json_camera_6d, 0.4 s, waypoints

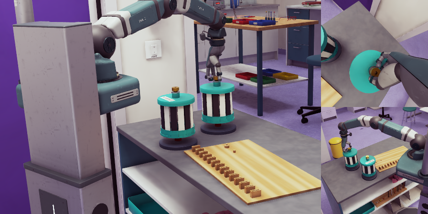R 240 -114 1990, 30 90 -33, -30 42 86, 12, tips 16 45 121, 25 74 94, 3 70 101. Base. Camera 628, -6 -97 -25
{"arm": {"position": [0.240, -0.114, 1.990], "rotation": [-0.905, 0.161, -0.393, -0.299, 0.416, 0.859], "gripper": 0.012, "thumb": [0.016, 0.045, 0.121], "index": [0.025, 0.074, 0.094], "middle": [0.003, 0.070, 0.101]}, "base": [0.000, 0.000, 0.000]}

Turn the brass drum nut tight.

{"arm": {"position": [0.227, -0.110, 1.986], "rotation": [-0.911, -0.050, 0.409, 0.362, 0.376, 0.853], "gripper": 0.000, "thumb": [0.023, 0.070, 0.106], "index": [0.024, 0.068, 0.095], "middle": [0.003, 0.068, 0.101]}, "base": [0.000, 0.000, 0.000]}
